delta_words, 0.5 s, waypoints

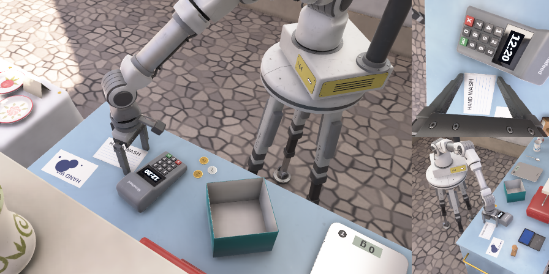R -181 729 546, 0 100 0, -42 0 -91, 80. Camera 1593, 0 76 65, 100 0 0

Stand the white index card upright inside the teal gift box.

R down 2 tipaway 0 close 3
